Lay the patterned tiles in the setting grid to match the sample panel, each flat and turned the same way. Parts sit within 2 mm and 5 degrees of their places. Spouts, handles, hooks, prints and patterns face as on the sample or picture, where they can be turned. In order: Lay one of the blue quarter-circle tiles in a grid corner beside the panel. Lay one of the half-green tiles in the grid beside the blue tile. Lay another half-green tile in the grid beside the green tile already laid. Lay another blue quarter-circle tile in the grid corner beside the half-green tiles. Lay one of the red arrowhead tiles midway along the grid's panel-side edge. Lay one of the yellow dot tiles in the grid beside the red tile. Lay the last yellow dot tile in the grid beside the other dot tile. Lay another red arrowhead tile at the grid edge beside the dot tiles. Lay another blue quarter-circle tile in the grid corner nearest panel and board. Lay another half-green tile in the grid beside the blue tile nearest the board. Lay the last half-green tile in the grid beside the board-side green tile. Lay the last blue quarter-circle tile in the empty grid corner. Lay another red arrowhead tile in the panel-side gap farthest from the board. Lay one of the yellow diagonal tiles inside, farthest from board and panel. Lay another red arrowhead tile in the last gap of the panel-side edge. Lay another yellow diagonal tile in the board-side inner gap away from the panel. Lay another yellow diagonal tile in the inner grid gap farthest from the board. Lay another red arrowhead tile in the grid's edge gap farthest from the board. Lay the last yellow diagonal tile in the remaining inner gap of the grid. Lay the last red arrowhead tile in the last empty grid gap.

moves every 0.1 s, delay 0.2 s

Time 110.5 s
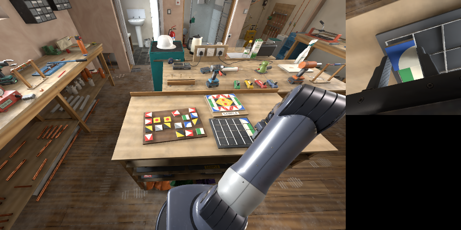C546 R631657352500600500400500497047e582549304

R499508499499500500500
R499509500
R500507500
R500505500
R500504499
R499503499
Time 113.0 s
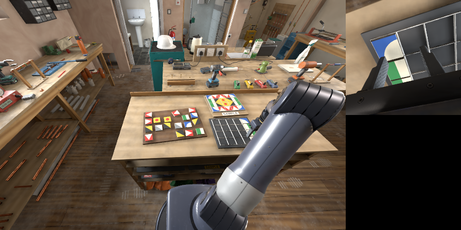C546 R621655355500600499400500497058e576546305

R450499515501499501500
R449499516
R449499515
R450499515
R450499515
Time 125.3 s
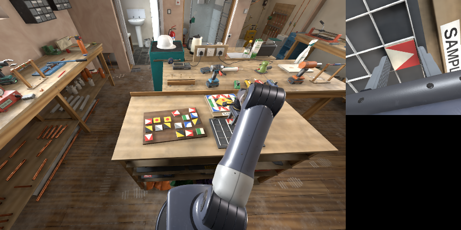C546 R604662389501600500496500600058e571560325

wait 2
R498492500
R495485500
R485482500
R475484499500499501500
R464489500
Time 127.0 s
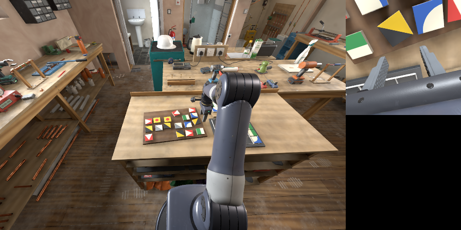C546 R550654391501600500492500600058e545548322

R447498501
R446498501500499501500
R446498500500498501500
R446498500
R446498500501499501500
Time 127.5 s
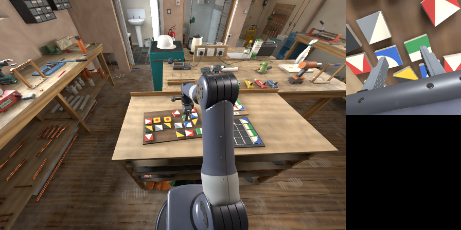C546 R517653392501600500490501599058e528549322

R446498500501499501500
R448498500500499501500
R449498500500498501500
R453500500
R461504500
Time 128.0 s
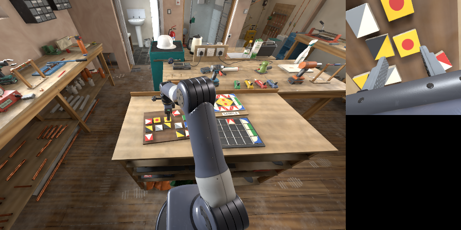C546 R491652393501600500488500599058e517553323

R469508500500499501500
R482511500
R492511499500499500500
R498506500
hold
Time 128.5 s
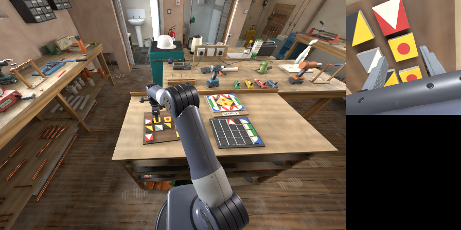C546 R473657393500600500486500599058e507560326

hold
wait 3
R503499499
hold
hold
hold
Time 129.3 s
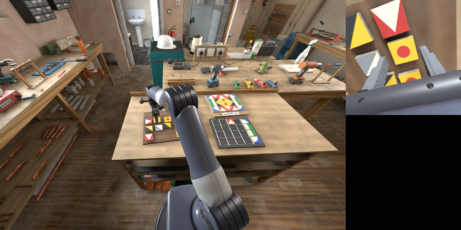C546 R474657393500600500485500599058e507561326

R501505499
R501510499
R501511499
R501507500
R501504500
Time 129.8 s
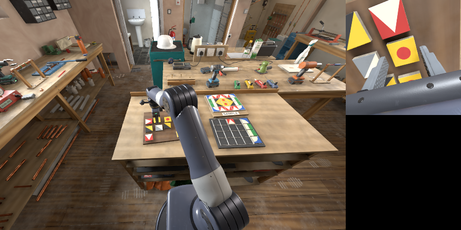C546 R474661393500600500485500599058e506562327

R501502499
R501501499
hold
R501499499500500501485
hold
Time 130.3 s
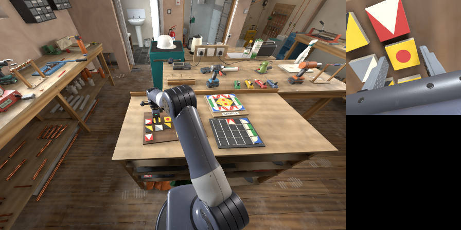C546 R474663393500600500485500599058e506563327

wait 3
R501499499500500500494
hold
hold
R502493499
R504485499
R511479498501496500500
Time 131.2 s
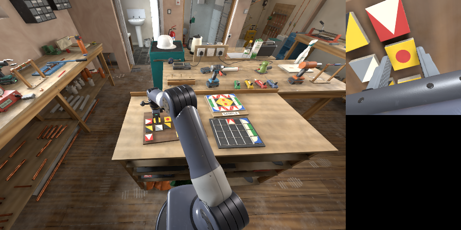C546 R474663393500600500485500599047e506562327

R519478497501492500500
R531484495500489500500
R541490494499487499500
R548495494500486499500
R550498494500486500500
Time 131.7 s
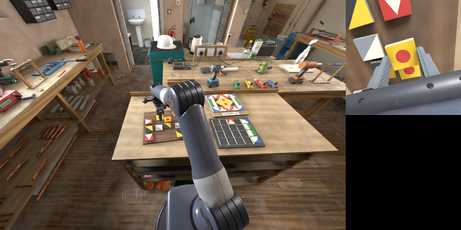C546 R482654392500600500475499597047e512556324

R552498493500485500500
R552498493500485500500
R551498493500486499500
R551499493500486499500
R551499493500486499500
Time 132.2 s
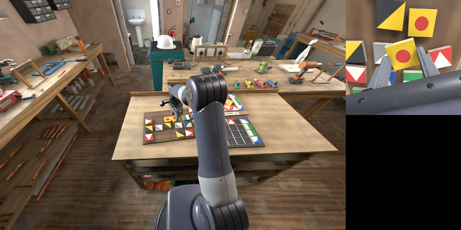C546 R508653389499600500449500586047e525548320

R551498493500486500500
R552498493500485500500
R551498493500485499500
R550499493500486499500
R551499493500486499500
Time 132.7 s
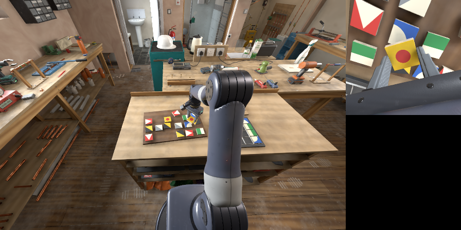C546 R536653385499600500428500569047e538545317

R552498493500485499500
R551498493500485500500
R550499493500486500500
R551499493500486499500
R551499493500485499500
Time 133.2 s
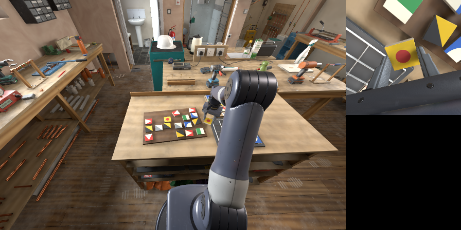C546 R564652382500600500412500547047e550544315

R551499493500485499500
R549499493501486499500
R545500493500486500500
R538504495500485500500
R530508496500485499500
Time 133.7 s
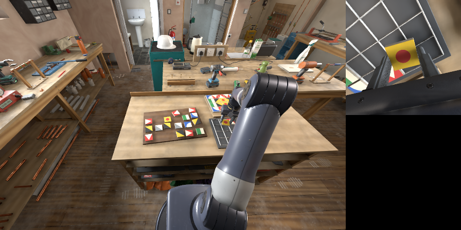C546 R591652378500600500402500521047e562546314

R518510497500488499500
R508510498500491499500
R502506499
R500501499500499500500
R500499499
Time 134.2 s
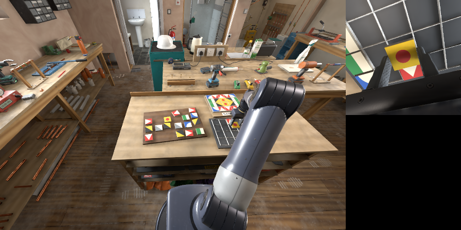C546 R605657377500600500400500497047e570551316

hold
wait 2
R499499500
R498499500
hold
hold
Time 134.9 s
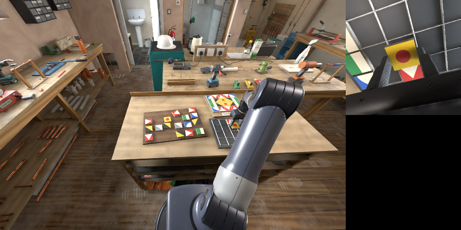C546 R605657377500600500400500497047e570551316

hold
R499504499
R499508499
R499509500
R499507500
R500505499
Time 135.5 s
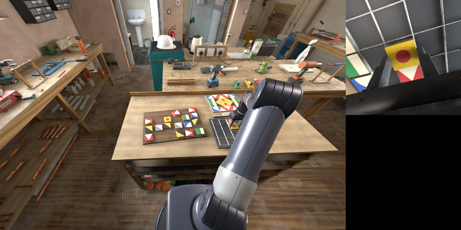C546 R604660377500600500400500497047e570552318

R500504499
R500503499
R500504499
hold
hold
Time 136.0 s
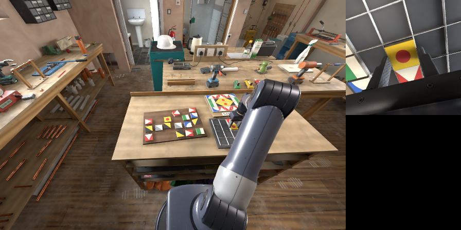C546 R604661377500600500400500497047e571553318

R500499499
R500493499
R500484499
R500478499
R500486499
R500497499
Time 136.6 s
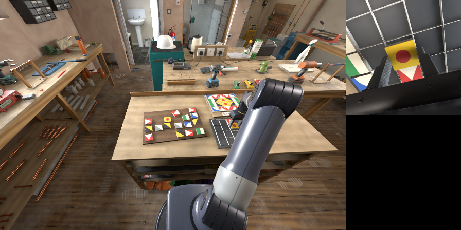C546 R604657377500600500400500497047e570551317

R500505499
R500507499
R500505499
hold
hold
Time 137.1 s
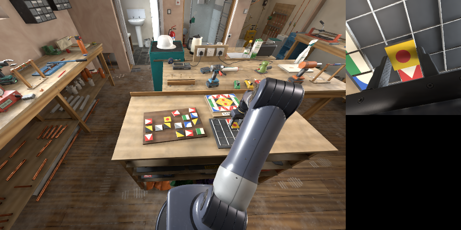C546 R604657377500600500400500497047e570551317

R500503500
R500507500
R500509499
R500507499
R500506499
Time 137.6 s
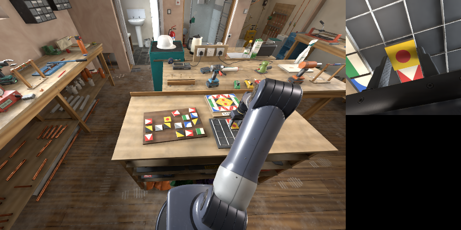C546 R604659377500600500400500497047e570552317

R500504499
R500502499
R500501500
hold
hold
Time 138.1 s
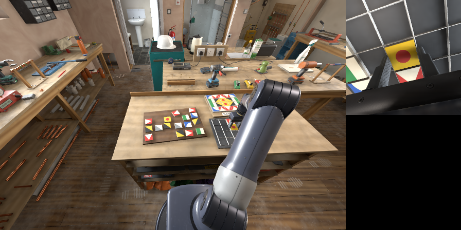C546 R604662377500600500400500496047e571553319

hold
R500500499500500500511
hold
hold
hold
hold
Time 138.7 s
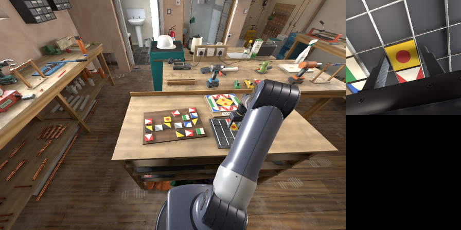C546 R605663377500600500400500497058e571553319

hold
R498493499
R495486500
R487483502500499500500
R477484503
R465488505500499500500
R457494506500498500500
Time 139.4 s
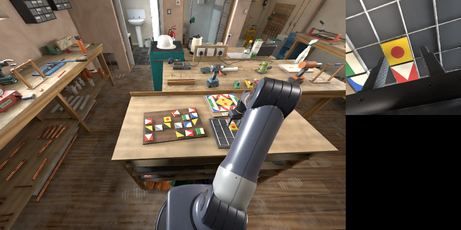C546 R601657378500600500400500496058e569551317

R452497507
R449498507500499501500
R448497508500498501500
R449497508
R448497508501499500500
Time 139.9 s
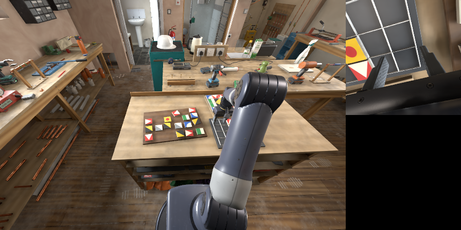C546 R573654382500600500400500493058e554546317

R449498507501498500500
R448497507
R449497508500499501500
R448497508500498501500
R449497507
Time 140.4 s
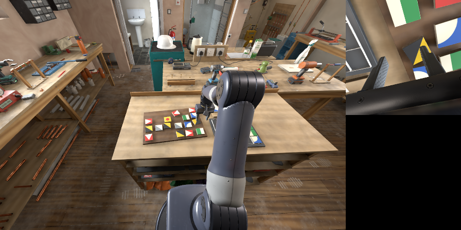C546 R548653386501600500400501490058e544545318

R448497507500498501500
R448497507
R449498507500498500500
R450498508
R451499507500499501500
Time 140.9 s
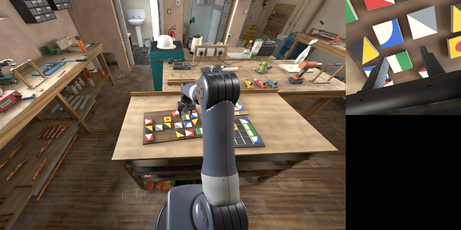C546 R519652391500600500401500487058e531548321

R455500506500498501500
R462504505
R471508504501498500500
R484511502
R492511500500499501500
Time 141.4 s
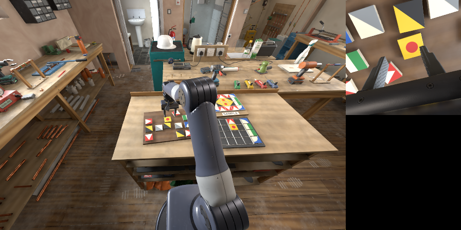C546 R495653395501600500401500484058e519554324

R498506500
hold
hold
R501499499
hold
R502499499
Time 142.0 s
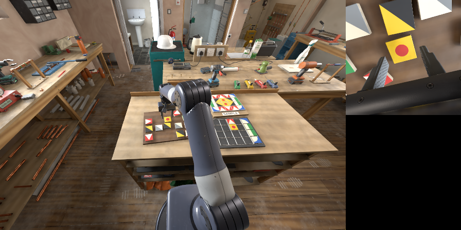C546 R492657396500600500401500483058e516557326

hold
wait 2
R502506498
R503512497
R502511498
R501508499
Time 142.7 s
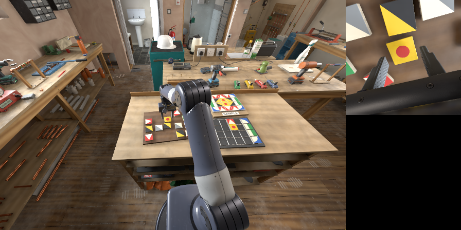C546 R492659395500600500401500483058e516557327

R501505499
R501502498
R501500499
hold
R501499499500500500485
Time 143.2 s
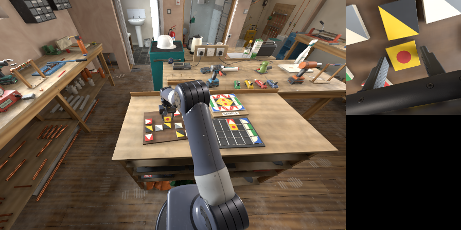C546 R493663395500600500401500483058e516559328

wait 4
R501499499500500500494
hold
hold
R502492499
R504485498
R511479496
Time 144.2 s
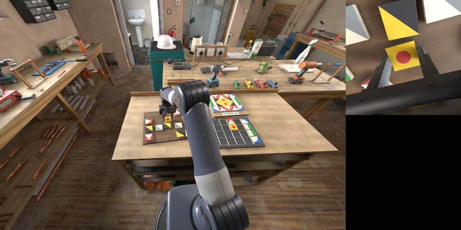C546 R493663395500600500401500483047e516559328

R520478494500501500500
R532484491
R543491488500501500500
R549496486500502500500
R551498485
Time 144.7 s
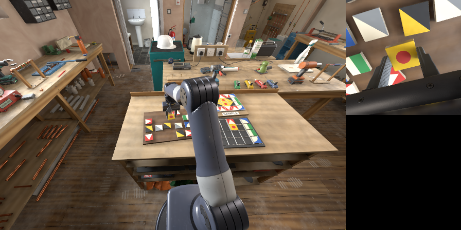C546 R501654393500600500401500484047e521552323

R552499485500502500500
R554499485
R554499485500502499500
R552499485
R552499485500501499500
